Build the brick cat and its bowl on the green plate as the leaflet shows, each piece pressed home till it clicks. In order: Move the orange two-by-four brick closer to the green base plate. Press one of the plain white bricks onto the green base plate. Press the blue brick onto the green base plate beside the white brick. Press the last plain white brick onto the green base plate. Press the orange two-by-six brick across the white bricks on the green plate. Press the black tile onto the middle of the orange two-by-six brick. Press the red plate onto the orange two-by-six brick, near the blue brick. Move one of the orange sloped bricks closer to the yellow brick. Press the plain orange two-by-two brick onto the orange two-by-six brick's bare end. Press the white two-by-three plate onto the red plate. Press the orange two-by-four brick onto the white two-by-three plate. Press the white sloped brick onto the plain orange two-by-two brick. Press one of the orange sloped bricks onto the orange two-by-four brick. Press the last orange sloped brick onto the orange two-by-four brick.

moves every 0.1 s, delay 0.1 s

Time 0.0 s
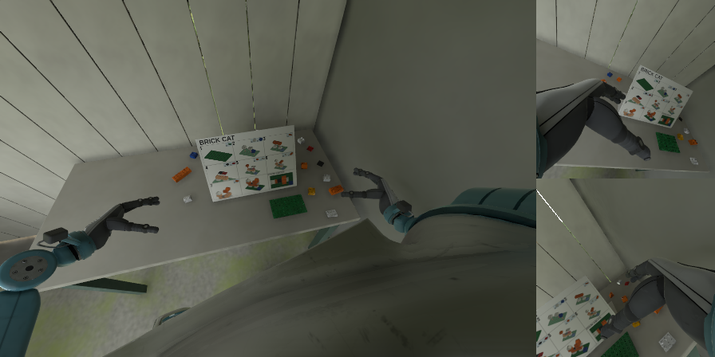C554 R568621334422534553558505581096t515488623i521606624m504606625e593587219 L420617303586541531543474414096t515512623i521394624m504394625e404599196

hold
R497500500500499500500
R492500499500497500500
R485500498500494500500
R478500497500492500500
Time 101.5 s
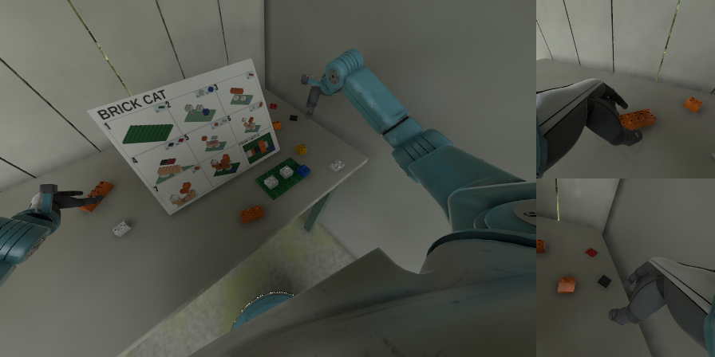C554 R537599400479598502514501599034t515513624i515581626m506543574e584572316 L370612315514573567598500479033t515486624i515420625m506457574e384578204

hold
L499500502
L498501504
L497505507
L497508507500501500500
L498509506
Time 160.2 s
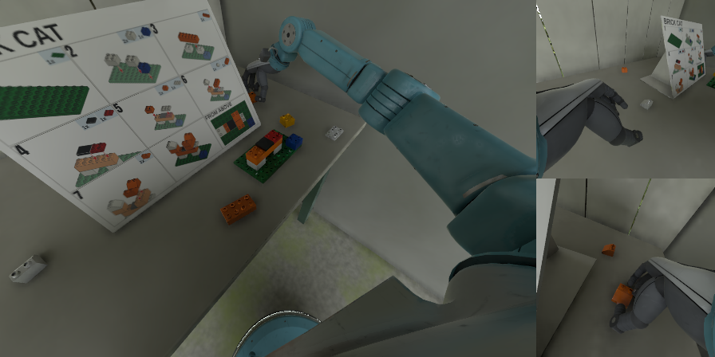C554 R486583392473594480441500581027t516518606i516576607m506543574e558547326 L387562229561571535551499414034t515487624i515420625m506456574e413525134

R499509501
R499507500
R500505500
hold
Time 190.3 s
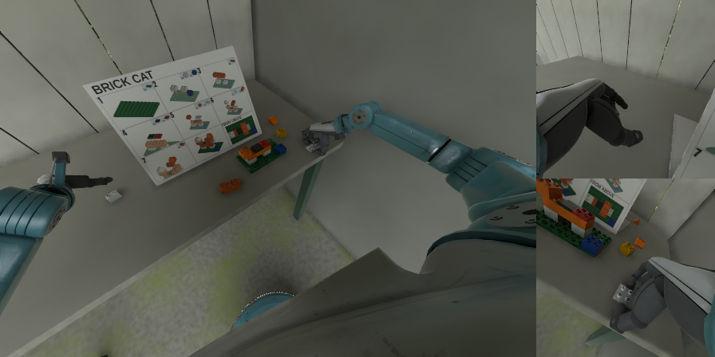C554 R541623373482597487441500581027t516518606i516576608m506544574e606570302 L384598320508572569600498490034t515487624i515420625m507456574e391586216

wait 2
Rt501505500i501495500
hold
Ri501495500
Ri500495500
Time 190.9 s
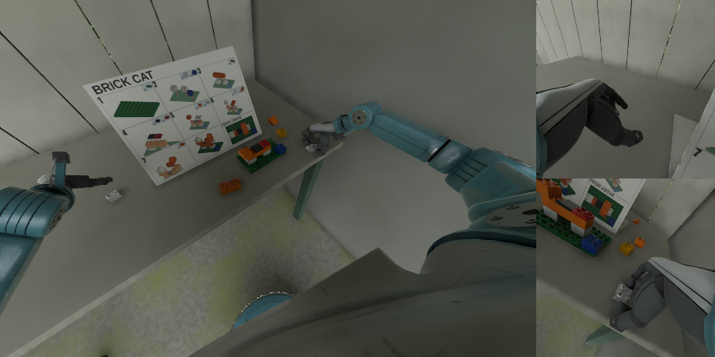C554 R541623373482598487442500581023t517520606i517572607m506544574e606570302 L384598320508572569600498490034t515487624i515420625m507456574e391586216

Ri500495500
Rt499501500i500495500
Rt499497500i501495500
Rt499499500i500499500
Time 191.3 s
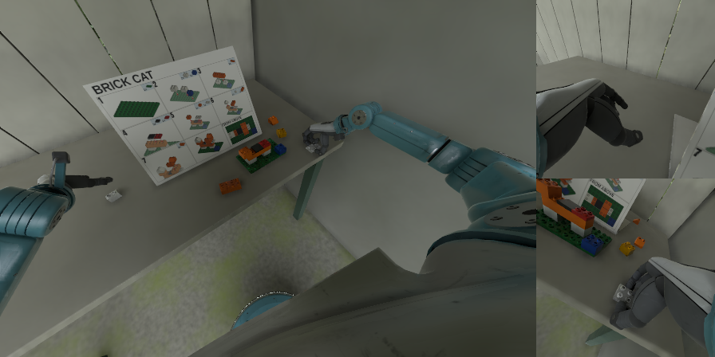C554 R541623373482598487442500581018t517522606i517567608m506544574e606570302 L384598320508572569600498490034t515487624i515420625m507456574e391586216

Rt500504500i500497499m500500499
Rt501510499i501495497m500500497
Rt501512498i502491496
Rm500500497
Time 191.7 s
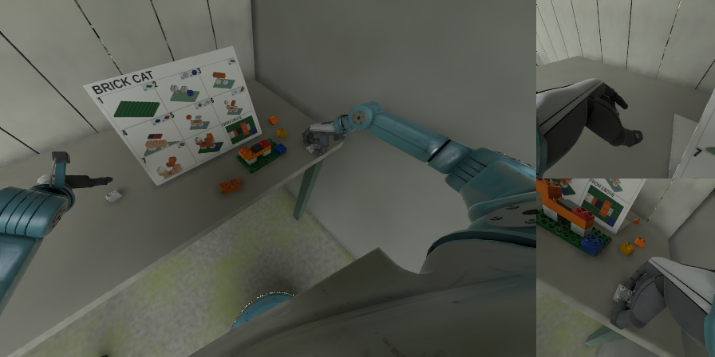C554 R541623373482598487442500581017t517523606i517566608m506544573e606570302 L384598320508572569600498490034t515487624i515420625m507456574e391586216

Rt500511497i502488495m500500497
Rm500500497
Rm500500497
hold
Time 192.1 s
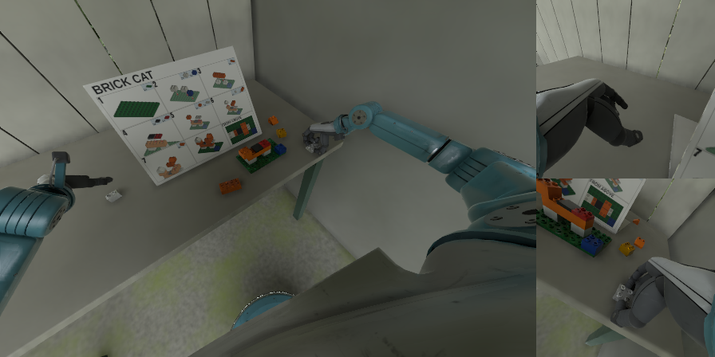C554 R541623373482598487442500581016t518524607i518566608m506544569e606570302 L384598320508572569600498490034t515487624i515420625m507456574e391586216

Rt500510496m500500497
R499500500
R499496500
R495488499m500500497
R488481498t500507497i501491496
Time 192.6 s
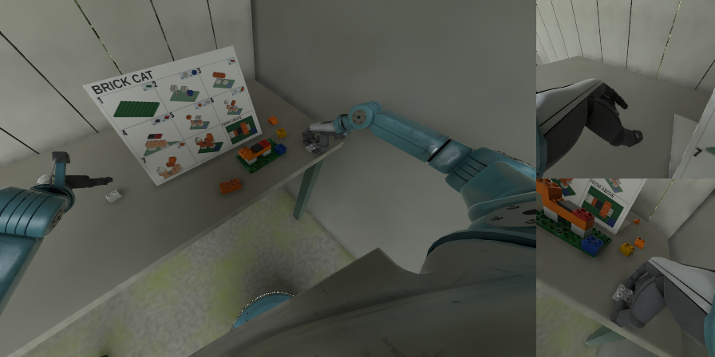C554 R541622373482597487442500581016t518525607i518566608m506544565e606570302 L384598320508572569600498490034t515487624i515420625m507456574e391586216

R478479497t500504498i501493497m500501498
R467479495
R458480494500499500500
R453482493
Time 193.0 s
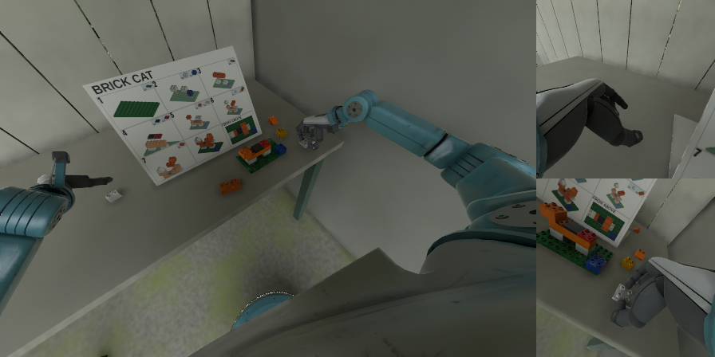C554 R532614371482598487442500581016t518524607i517566608m506545563e603570305 L384598320508572569600498490034t515487624i515420625m507456574e391586216

R454485493501498501500
R457488493t499504497
R461491494
R465494495500499500500
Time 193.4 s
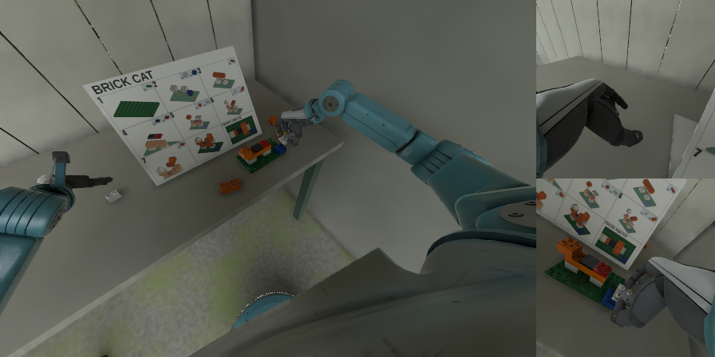C554 R515608369482598488440499580016t518524607i518566608m506545563e592574311 L384598320508572569600498490034t515487624i515420625m507456574e391586216

R471497496
R476500497
R483503497
R491505498
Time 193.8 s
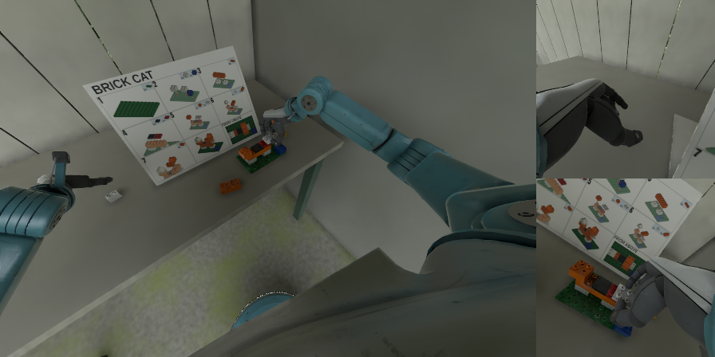C554 R499606366482598487439499579016t518525607i518566608m506545563e582576315 L384598320508572569600498490034t515487624i515420625m507456574e391586216

R497504500
R499503500
hold
hold
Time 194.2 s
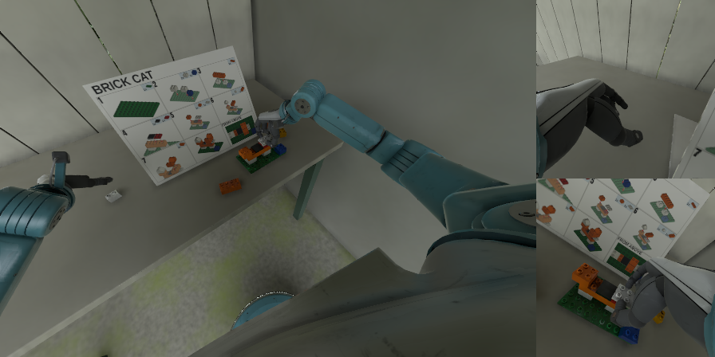C554 R497607366482597487439499580016t518525607i518566608m506545563e580577315 L384598320508572569600498490034t515487624i515420625m507456574e391586216

hold
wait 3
R500501502496497498500
R501502503493496496500
R500503503494497497500
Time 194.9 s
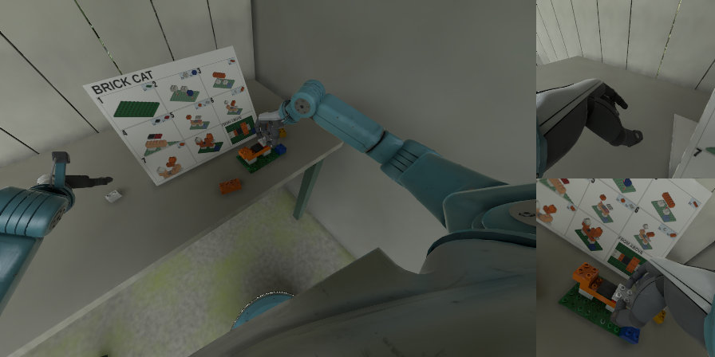C554 R497608366483597485438501578016t518525607i518566608m506545563e579577315 L384598320508572569600498490034t515487624i515420625m507456574e391586216

R500504502
R500503502
R499502502
R499502502
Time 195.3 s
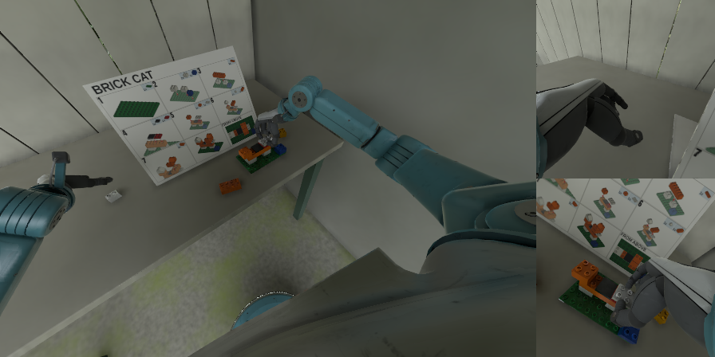C554 R497609367486597479436507577016t518525607i518566608m506545563e577576317 L384598320508572569600498490034t515487624i515420625m507456574e391586216

hold
R500502501t499505497
Rt498506497i501491497
R500503501t499507496i502490496
R500504500t499508496i502489495
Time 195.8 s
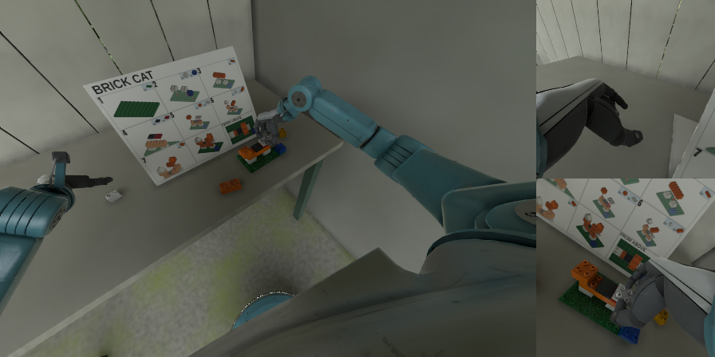C554 R497609368486597480436507577016t518525607i517567608m506545563e576576317 L384598320508572569600498490034t515487624i515420625m507456574e391586216

R501506498t499509496i502488495
R501507497499500499500t499510496
R501508497
hold
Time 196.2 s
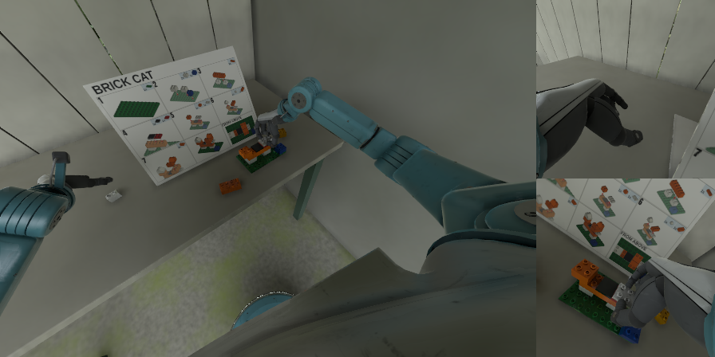C554 R497610367486597479436507577015t518525607i518566608m506545563e577576317 L384598320508572569600498490034t515487624i515420625m507456574e391586216

R501506499
hold
R500503499
R500501499500500500500
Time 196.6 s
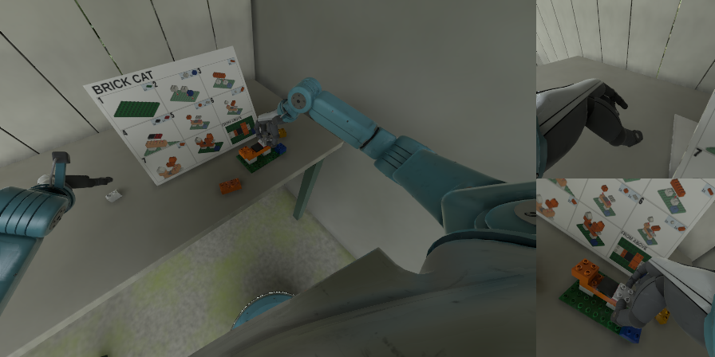C554 R497610367486597479436507577015t518525607i518566607m506545563e576576317 L384598320508572569600498490034t515487624i515420625m507456574e391586216

R500500499
hold
Rt499508496i501491497
Rt500504497i501494498
Rt500502498i501496499
Rt500501500i500498500
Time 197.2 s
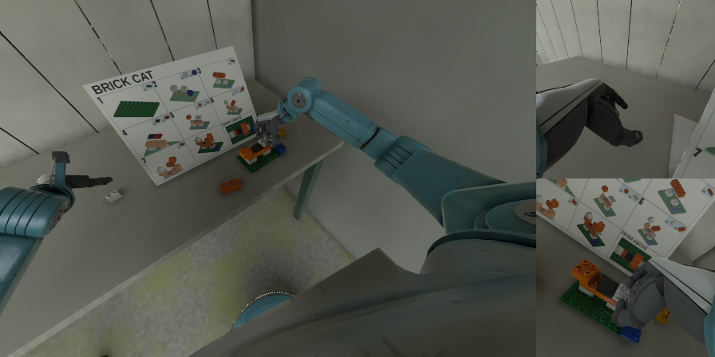C554 R497610367486597479436507577015t517525607i518566608m506545563e576576317 L384598320508572569600498490034t515487624i515420625m507456574e391586216

Rt500499500i500499500
Rt500498500i500501500
Rt500498500i500502500
Rt500497500i500503500
R500500500t499494500i499507500m500500502
R500495500t499494499i499508499m500499506
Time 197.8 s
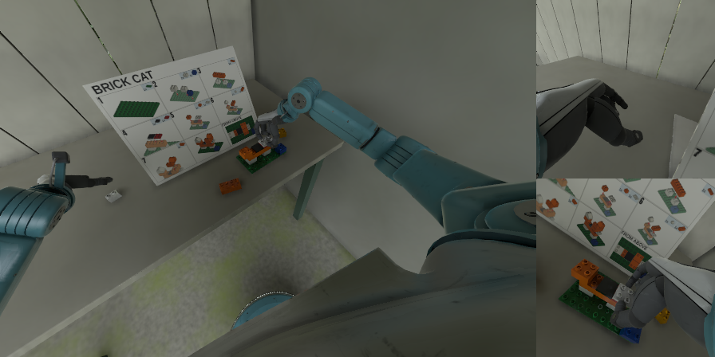C554 R497610367486597479436508577020t517522607i518569608m506545563e577576317 L384598320508572569600498490034t515487624i515420625m507456574e391586216

R502490498t499497499i499506499
R506490492m500500506
R509494486m500500506
R509498487
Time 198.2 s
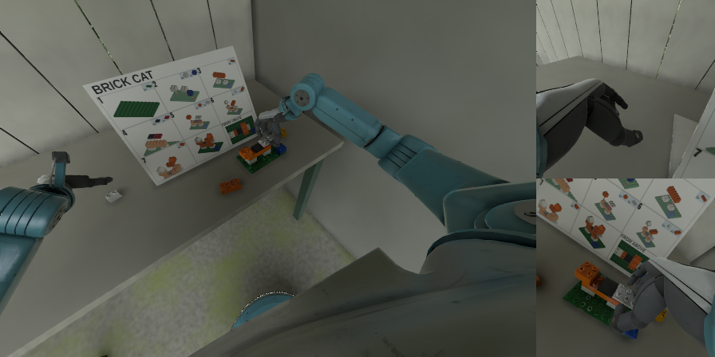C554 R499607365486597479436507577027t516518606i517576607m506544570e578575317 L384598320508572569600498490034t515487624i515420625m507456574e391586216

R507500491
R503504495
R501507498m500500501
R501508499
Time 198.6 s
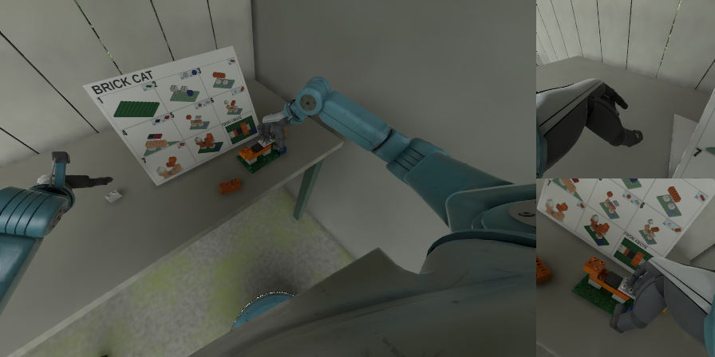C554 R501607361486597480436507577027t516518606i517576607m506544573e583576315 L384598320508572569600498490034t515487624i515420625m507456574e391586216

R502511499498500498500
R502515498496500497500i499500501
R503520497495499496500i499500502
R504523496495499495500i499500504
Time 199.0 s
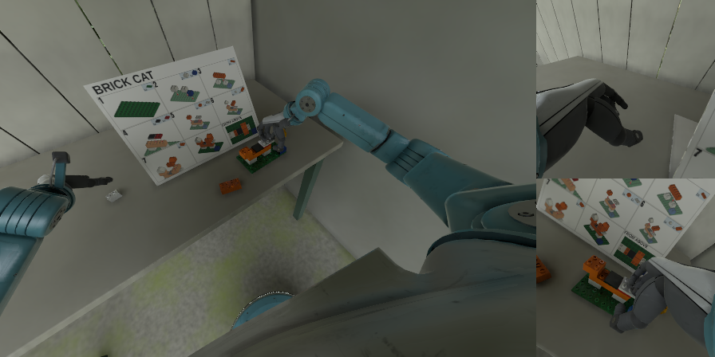C554 R501608362486597479436507577027t516518606i517575604m506544574e582576315 L384598320508572569600498490034t515487624i515420625m507456574e391586216

R504525496i498501505
R505525495495500495500i498501506
R505524495i497502507
R504518495496500495500i497503508
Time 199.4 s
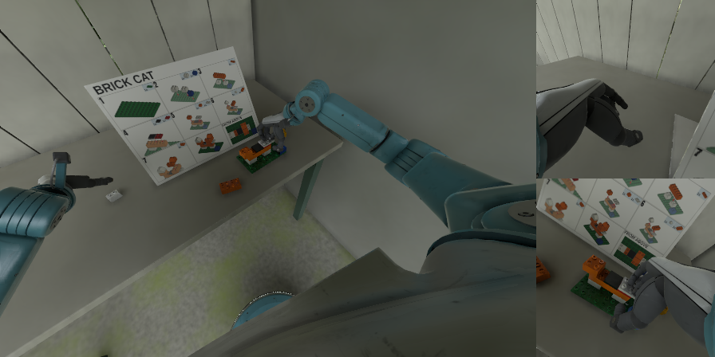C554 R501609363485597479436507577026t516518606i518574603m506544574e582577315 L384598320508571569600498490034t515487624i515420625m507456574e391586216

R503512496498500496500i497503509
R503508497498500498500i497504508
R502506498498500498500i497504507
R501506498498500498500 L500500501
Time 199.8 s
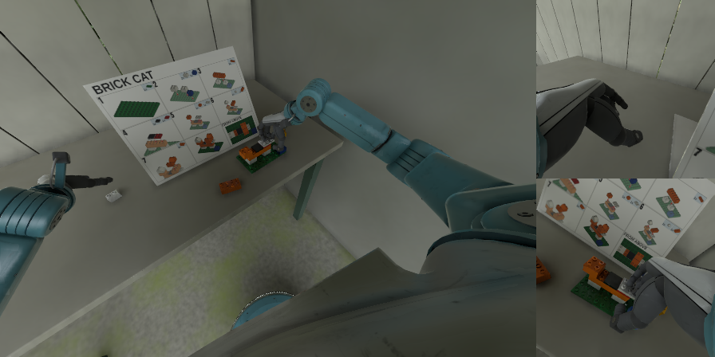C554 R501607362485597481436505577026t516518606i516575609m506544574e583576314 L384598320508572569600498490034t515487624i515420625m507456574e391586216

R501506499i498504503
Ri498504501
hold
Ri498504500
Ri499504499
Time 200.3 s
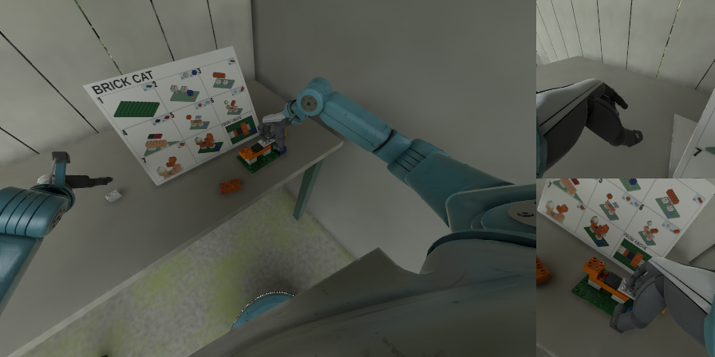C554 R501607362485597480436506577027t516518606i516575611m506544574e583576314 L384598320508572569600498490034t515487624i515420625m507456574e391586216

R500506500
R500502500
R500496500i499503500
R500487500
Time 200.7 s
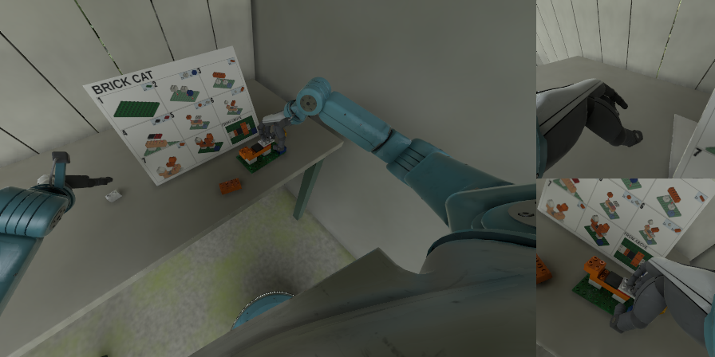C554 R501607361486597479436507577028t516518606i516577609m506544574e583576314 L384598320508572569600498490034t515487624i515420625m507456574e391586216

R500480500i500499499
R500482500i500497499
R500488501
R500494500i500498499
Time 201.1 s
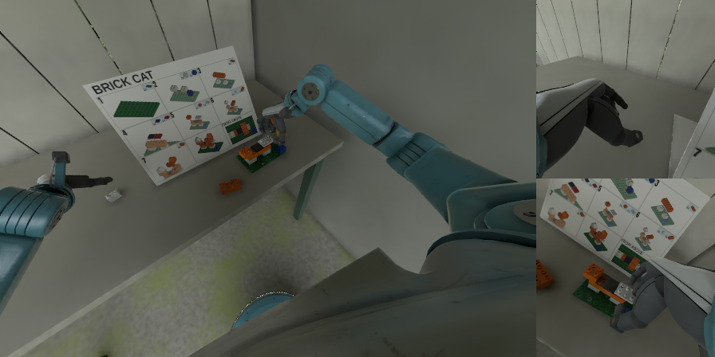C554 R501600361487597479436508577027t516518606i516577608m506544574e582574316 L384598320508572569600498490034t515487624i515420625m507456574e391586216

R500498500
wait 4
Rt500500501i500501502
Rt501495508i498507510
Rt501486515i498518516
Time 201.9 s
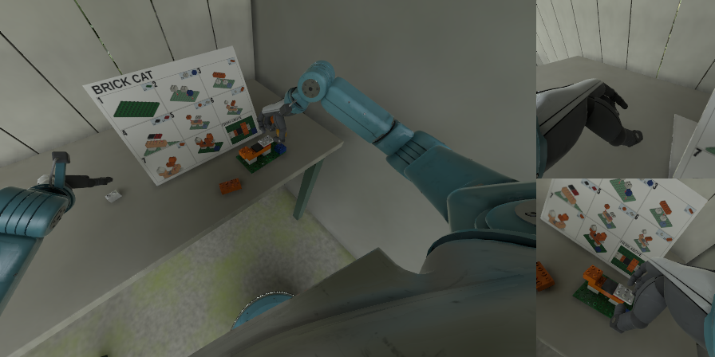C554 R501599361487597479436508577027t516518606i516576608m506544574e582573317 L384598320508572569600498490034t515487624i515420625m507456574e391586216

Rt499476516i499524514
Rt499475509i501518507
Rt500484502i502509501
Rt499493499i501504499
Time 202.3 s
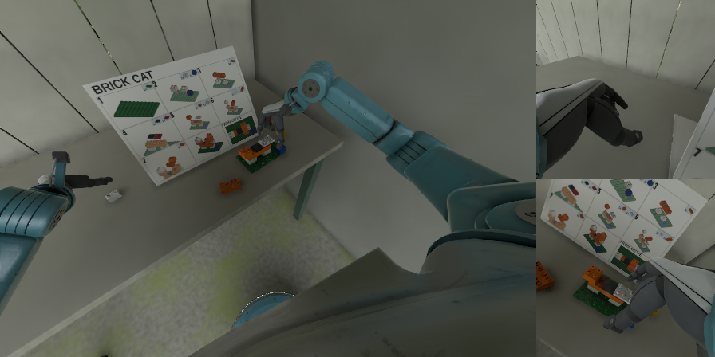C554 R501599361487597479436508577063t516495624i514601625m506544574e582573317 L384598320508572569600498490034t515487624i515420625m507456574e391586216

hold
hold
R499495499t500505501i500493501
R498490498t500511501i500488501
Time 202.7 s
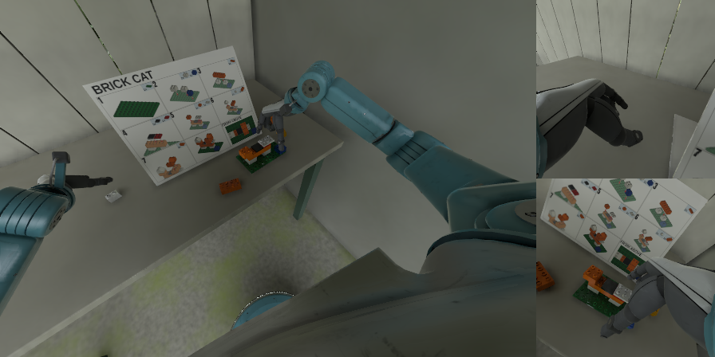C554 R501599361487597479436508577071t515488623i515605624m506544574e582573317 L384598320508572569600498490034t515487624i515420625m507456574e391586216

R492488491499502502500t500515501i500488501e500496502
R485491482498504505500t500513500i500489500
R479498473497506508500t500511500i500487500
R475505468496508510500t500503500i500499500
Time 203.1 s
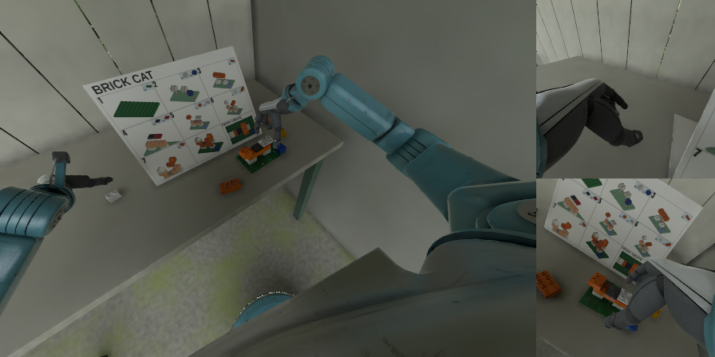C554 R497595357483596478438507578049t515503625i515591625m506544574e581572317 L384598320508572569600498490034t515487624i515420625m507456574e391586216

R474510466495509512500t500507500i500494500m500500499
R474514465494510513500t500502500i500498500m499500500
R476518466494511514500t500504500i500496500
R477520469494511514500t499500500m500500501
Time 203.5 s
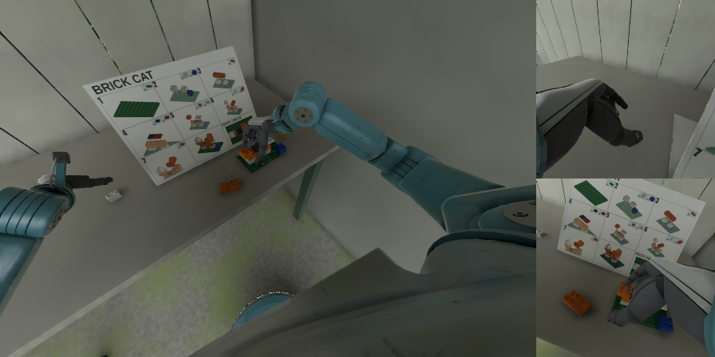C554 R487597345467591476447503584040t515509625i515584626m506544574e581581312 L384598320508572569600498490034t515487624i515420625m507456574e391586216

R481521474494510513500t500508500i500491500m501500499
R485522479495509511500t500501500i500498500m501500500
R490522485497507509500t500503500i500497500
R494520490498505506500t500499500i500503500
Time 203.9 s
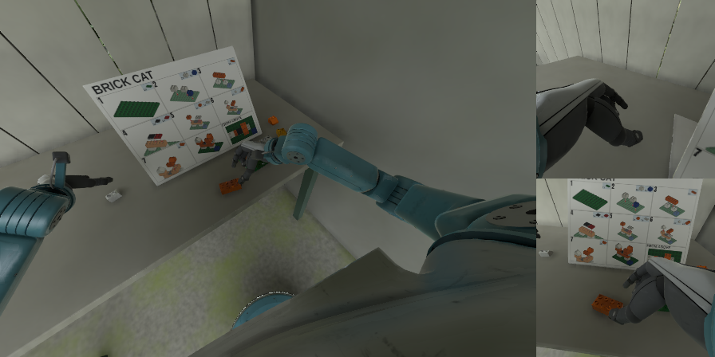C554 R477607331444579475461502592031t515514625i515577626m507544574e579593300 L384598320508572569600498490034t515487624i515420625m507456574e391586216

R497516495498503503500
R499511498499501502500
R500506500
hold
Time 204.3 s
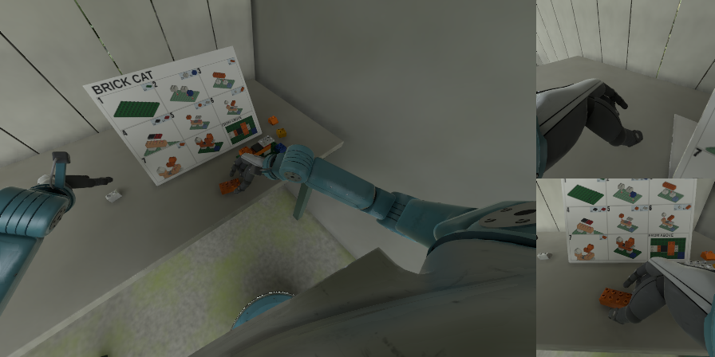C554 R475613329438575476466502594033t515514625i515580626m507544574e580598294 L384598320508572569600498490034t515487624i515420625m507456574e391586216

hold
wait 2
R498500500
R496501500501499500500
R493503501501498500500
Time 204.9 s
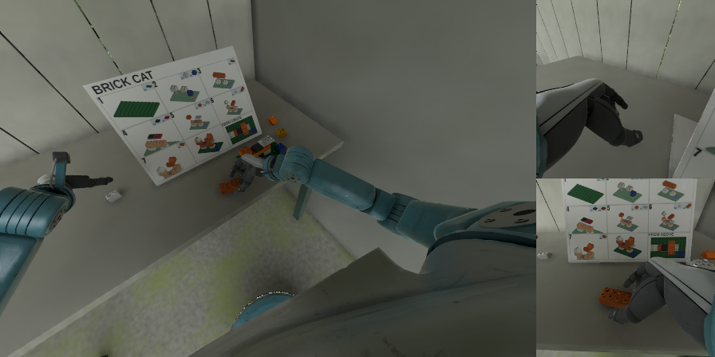C554 R475614329438575476466502594034t515513625i515580626m507544574e580598293 L384598320508572569600498490034t515487624i515420625m507456574e391586216

R492504501501498501500
R493505500
R495507500500499500500
R497506501
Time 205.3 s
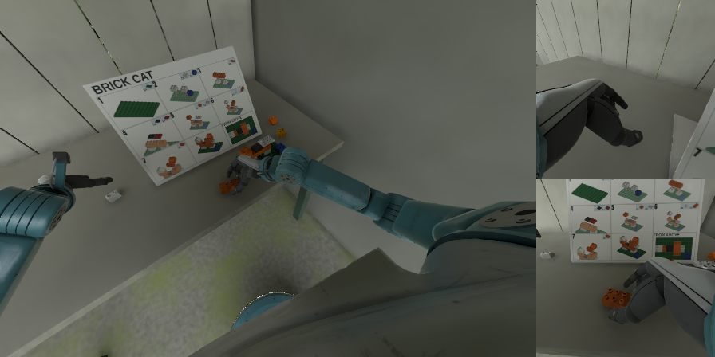C554 R472615329438574476464500593034t515513625i515580626m507544574e577599294 L384598320508572569600498490034t515487624i515420625m507456574e391586216

R499504501
hold
hold
hold
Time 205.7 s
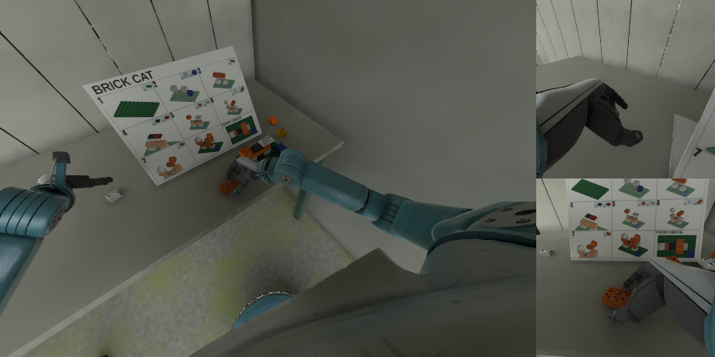C554 R471617329438575475463500593034t515513625i515580626m507544574e577599294 L384598320508572569600498490034t515487624i515420625m507456574e391586216

Rt500505500i500495500
hold
Rt500505500i500495500
Rt500505500i500494500
Rt500504500i500494500
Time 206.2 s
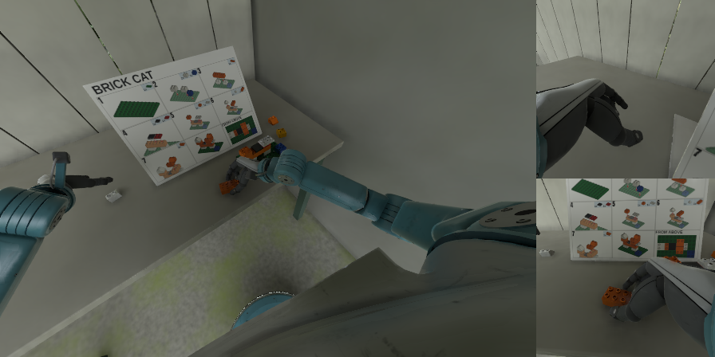C554 R471617329438575475463500593027t515518625i515576626m507544574e577599293 L384598320508572569600498490034t515487624i515420625m507456574e391586216

Rt500504500i500494500
Rt500505500i500494500
Rt500505500i500494500
Rt500505500i500494500
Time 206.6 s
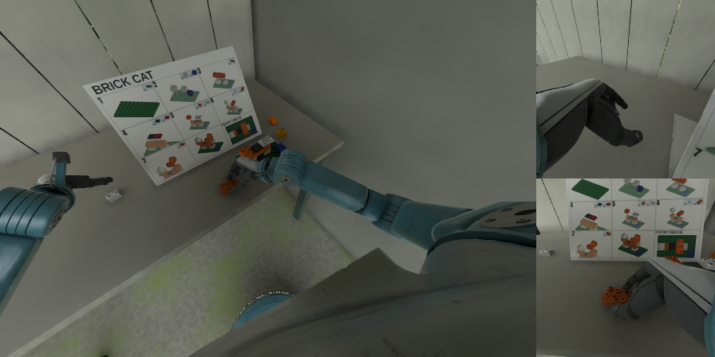C554 R471617329438575475463500593018t515523625i515568626m507544574e577599293 L384598320508572569600498490034t515487624i515420625m507456574e391586216

Rt500505499i500494499
Rt501514496i502486495m500500497
Rt502522493i504478492
Rt502524492i504478491m500500497
Rt502525493i503477492m500500497
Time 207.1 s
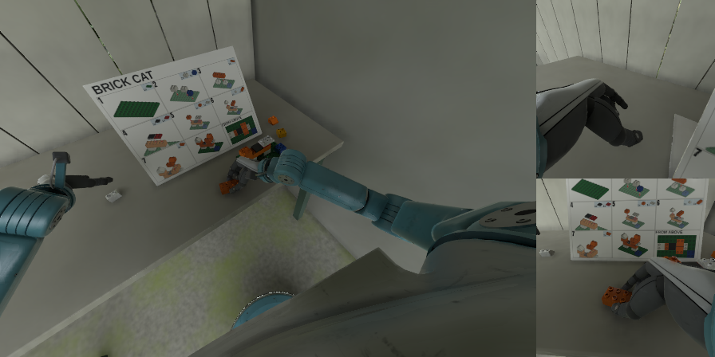C554 R471617329438575475463500593015t515524624i516565625m507544572e577599294 L384598320508572569600498490034t515487624i515420625m507456574e391586216

Rt502524493m500500497
Rm500500497
Rm500500497
R500497500
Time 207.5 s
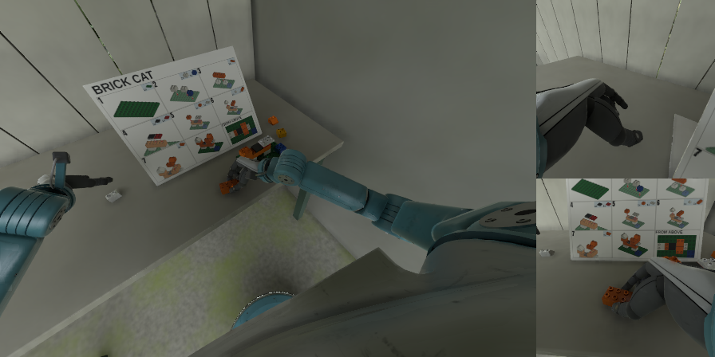C554 R471617329438575475463500593015t515525624i515566625m507544568e577599293 L384598320508572569600498490034t515487624i515420625m507456574e391586216

R500492500m500500497
R501486500500502500500
R501481501500504500500m500500497
R502478503500508500500
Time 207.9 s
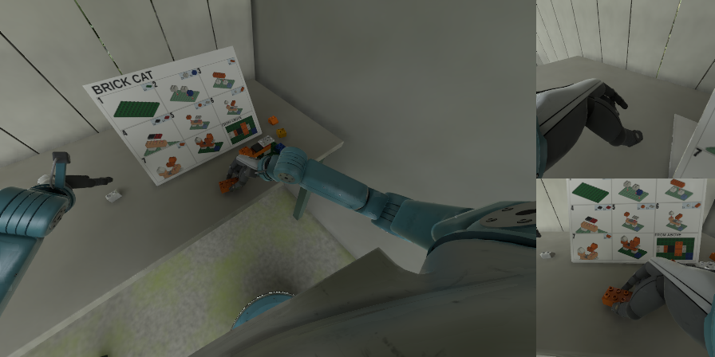C554 R471614329438575476464500593015t515525624i515566625m507544565e577599294 L384598320508572569600498490034t515487624i515420625m507456574e391586216

R504478505500511500500
R507481508499514500500m500501499e493503500
R509483510499517500500e491503500
R510485512500518500500
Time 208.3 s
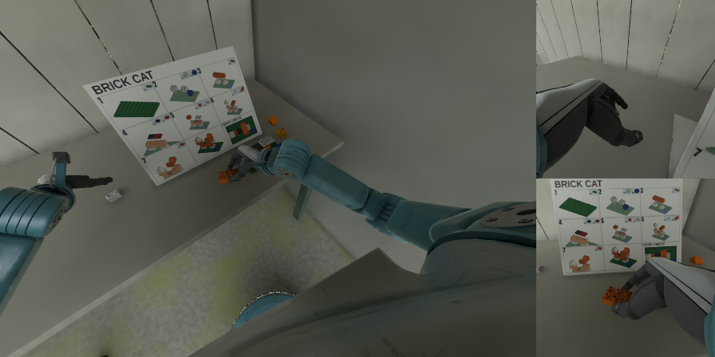C554 R473605332435575485479501598015t515525624i515566625m507544563e574599294 L384598320508572569600498490034t515487624i515420625m507456574e391586216

R512487514500518500500
R512490515499518500500
R512493516499519499500
R512494516500519499500
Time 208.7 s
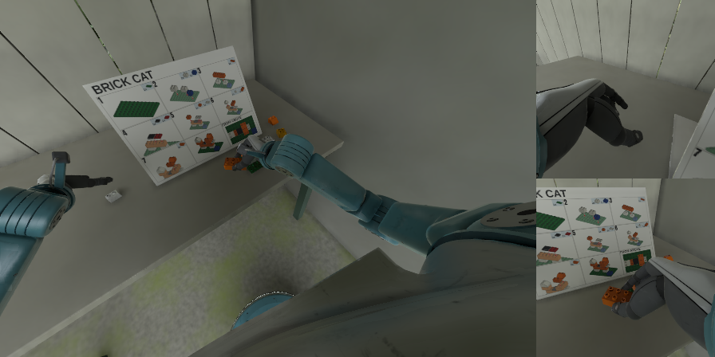C554 R478599338433574502505502600015t515525624i515566625m507545563e569601293 L384598320508572569600498490034t515487624i515420625m507456574e391586216

R513494516500518500500
R513495516500518500500
R512497517499518499500
R512498517499518499500e486499504
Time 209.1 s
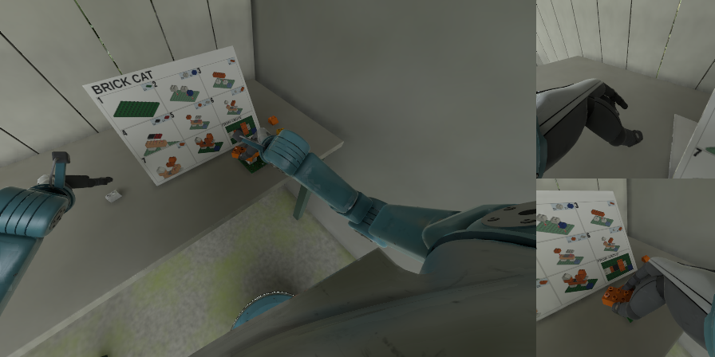C554 R483597346436575520532502595015t515525624i515566625m507545563e563602292 L384598320508572569600498490034t515487624i515420625m507456574e391586216

R513499517500518499500e487498504
R512500517500518500500e486498503
R512500517500519500500e485498504
R512501517499518500500
